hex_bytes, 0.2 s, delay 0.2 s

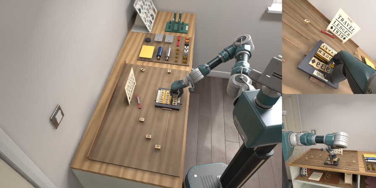R 211 1121 960, 0 100 -1, -98 0 22, 13, tips 15 28 124, 15 67 125, 7 44 66, -10 41 59, -21 40 54. Base. Camera 2030, -2 75 66, 100 2 0

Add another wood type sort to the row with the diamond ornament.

800800800800800800D757FF7E680180181B802800800800800800800800800800800800800
